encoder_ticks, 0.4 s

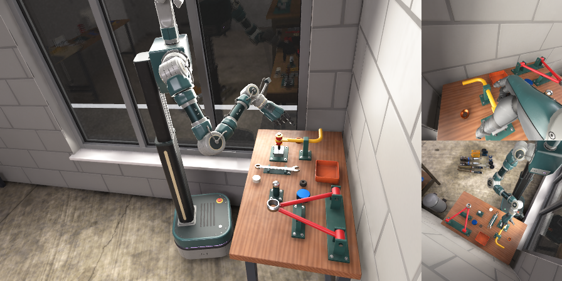R joints 20 29 -43 118 -7 -91 111, 532 -101 201, 44 31 -84, 57 -82 -1, 72, tips 15 -12 123, 15 106 124, 6 44 75, -10 40 66, -21 39 60. Torso joints 845. Base. Camera 287 -1335 1010, -8 81 -58, 99 0 -14
2280,2381,1561,3391,1964,1016,3310,72,15,-12,123,15,106,124,6,44,75,-10,40,66,-21,39,60,845,0,0,2048

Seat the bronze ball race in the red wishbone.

2305,2353,1556,3353,1961,1020,3302,58,15,-2,125,15,95,125,6,43,75,-10,40,66,-21,40,61,845,0,0,2048
